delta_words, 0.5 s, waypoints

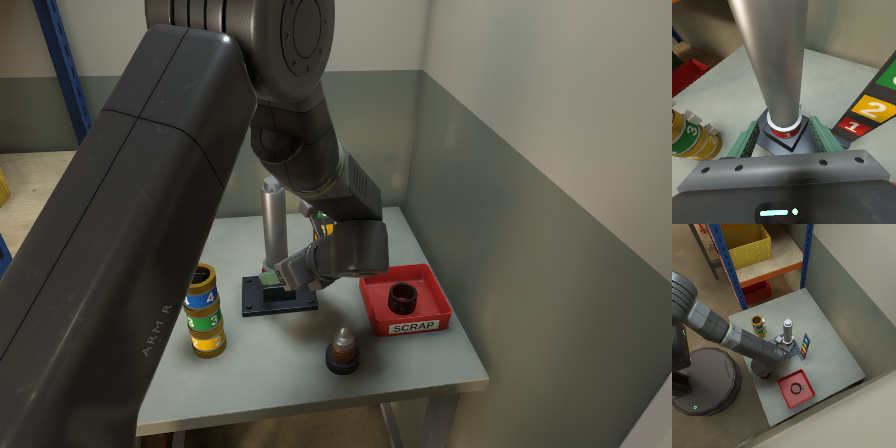R -80 522 623, -56 61 56, 71 0 71, 72. Base. Camera 605, 1 56 83, 100 -3 0

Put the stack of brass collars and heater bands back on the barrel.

R left 4 near 104 tipnear 8 cw 5 tipright 8 B500500500
